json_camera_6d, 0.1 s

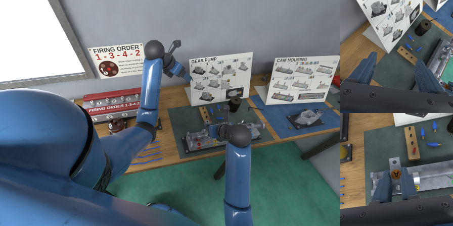R 191 63 708, -14 -4 99, 98 -16 13, 21. L 65 -185 737, 55 19 81, 62 56 -55, 75. Base. Camera 768, 0 -62 -78
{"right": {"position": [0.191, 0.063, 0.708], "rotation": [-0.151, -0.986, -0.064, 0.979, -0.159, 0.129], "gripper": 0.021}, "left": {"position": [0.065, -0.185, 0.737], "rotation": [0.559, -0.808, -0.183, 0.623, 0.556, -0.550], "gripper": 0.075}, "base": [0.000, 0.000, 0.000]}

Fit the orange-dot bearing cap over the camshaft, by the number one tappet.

{"right": {"position": [0.192, 0.071, 0.717], "rotation": [-0.146, -0.987, -0.065, 0.980, -0.154, 0.126], "gripper": 0.000}, "left": {"position": [0.042, -0.211, 0.734], "rotation": [0.528, -0.825, -0.201, 0.669, 0.550, -0.500], "gripper": 0.075}, "base": [0.000, 0.000, 0.000]}
